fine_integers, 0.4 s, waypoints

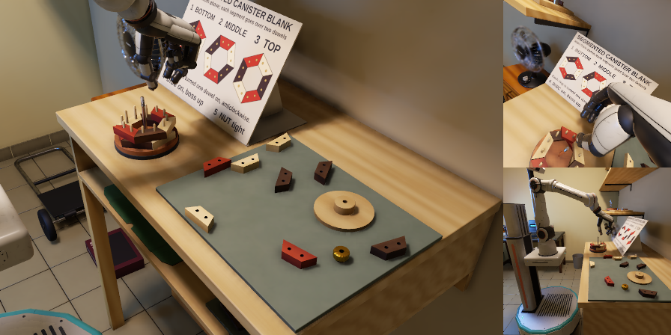R 554 3 154, -3 16 -99, 97 23 1, 34, tips 21 39 176, 34 94 178, 9 94 178, -14 57 91, -31 57 80. Base. Camera 67 -967 661, 50 65 -57, 80 -60 2
55445,339,15415,-18688,-23693,-1635,3392,2112,3868,17638,3392,9392,17752,897,9388,17762,-1400,5719,9085,-3078,5653,8008,0,0,0

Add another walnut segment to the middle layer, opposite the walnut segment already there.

55564,499,15415,-18539,-23688,-1474,3432,2140,3932,17645,3390,9402,17750,894,9395,17759,-1400,5719,9385,-2997,5644,8311,156,-839,1
